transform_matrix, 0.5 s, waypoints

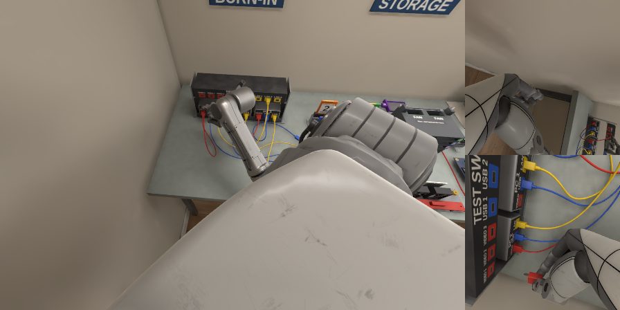R 576 -392 161, 94 23 -24, -22 -12 -97, 0, tips 17 39 133, 18 60 135, 7 48 68, -11 46 60. L 206 227 51, 33 -93 15, -67 -11 74, 104, tips 9 10 133, 25 -112 135, 6 -113 135, -11 -113 131. Base. Head -47 59. Camera 98 -49 751, 36 -38 -85, -73 -69 0
right matrix: 0.248 -0.215 0.944 0.576 -0.966 -0.124 0.226 -0.392 0.069 -0.969 -0.239 0.161; gripper: 0.000; thumb: 0.017 0.039 0.133; index: 0.018 0.060 0.135; middle: 0.007 0.048 0.068; ring: -0.011 0.046 0.060
left matrix: 0.671 -0.666 0.327 0.206 0.344 -0.111 -0.932 0.227 0.657 0.738 0.154 0.051; gripper: 0.104; thumb: 0.009 0.010 0.133; index: 0.025 -0.112 0.135; middle: 0.006 -0.113 0.135; ring: -0.011 -0.113 0.131
base: 0.000 0.000 0.000
head: -0.814 1.022

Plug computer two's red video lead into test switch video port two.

right matrix: 0.135 -0.076 0.988 0.596 -0.990 0.027 0.138 -0.441 -0.037 -0.997 -0.072 0.151; thumb: 0.022 0.075 0.115; index: 0.025 0.025 0.115; ring: -0.012 0.046 0.060
base: 0.000 0.000 -0.001
